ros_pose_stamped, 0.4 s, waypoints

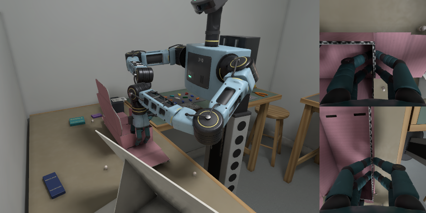R 386 -18 96, 4 0 -100, -99 -11 -4, 0, tips 19 -6 129, 19 6 129, -19 6 129, -19 -6 131. L 432 81 55, 0 0 -100, -11 99 0, 0, tips 19 9 130, 19 -5 130, -19 -7 131, -19 7 131. Base. Camera 658 822 521, -36 -86 -37, -92 39 1
right_pose: {position: {x: 0.3855, y: -0.0183, z: 0.0960}, orientation: {x: -0.744, y: 0.668, z: -0.014, w: 0.015}}
right_gripper: {position: 0.0000}
right_thumb: {thumb_x: 0.0187, thumb_y: -0.0061, thumb_z: 0.1294}
right_index: {index_x: 0.0186, index_y: 0.0061, index_z: 0.1292}
right_middle: {middle_x: -0.0186, middle_y: 0.0065, middle_z: 0.1292}
right_ring: {ring_x: -0.0186, ring_y: -0.0056, ring_z: 0.1307}
left_pose: {position: {x: 0.4325, y: 0.0810, z: 0.0551}, orientation: {x: 0.056, y: -0.998, z: 0.001, w: 0.002}}
left_gripper: {position: 0.0000}
left_thumb: {thumb_x: 0.0190, thumb_y: 0.0090, thumb_z: 0.1298}
left_index: {index_x: 0.0186, index_y: -0.0049, index_z: 0.1297}
left_middle: {middle_x: -0.0186, middle_y: -0.0067, middle_z: 0.1306}
left_ring: {ring_x: -0.0186, ring_y: 0.0071, ring_z: 0.1307}
base: {forward: 0.0000, left: 0.0000, turn_left: 0.000}

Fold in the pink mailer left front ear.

right_pose: {position: {x: 0.3874, y: -0.0190, z: 0.0940}, orientation: {x: -0.744, y: 0.668, z: -0.013, w: 0.015}}
right_thumb: {thumb_x: 0.0187, thumb_y: 0.0168, thumb_z: 0.1151}
right_index: {index_x: 0.0186, index_y: -0.0279, index_z: 0.1030}
right_middle: {middle_x: -0.0186, middle_y: -0.0277, middle_z: 0.1037}
right_ring: {ring_x: -0.0186, ring_y: 0.0314, ring_z: 0.1013}
left_pose: {position: {x: 0.4343, y: 0.0802, z: 0.0551}, orientation: {x: 0.060, y: -0.998, z: 0.001, w: 0.002}}
left_thumb: {thumb_x: 0.0189, thumb_y: -0.0007, thumb_z: 0.1259}
left_index: {index_x: 0.0186, index_y: 0.0078, index_z: 0.1234}
left_middle: {middle_x: -0.0186, middle_y: 0.0088, middle_z: 0.1228}
left_ring: {ring_x: -0.0186, ring_y: -0.0087, ring_z: 0.1227}
base: {forward: -0.0010, left: -0.0005, turn_left: 0.000}
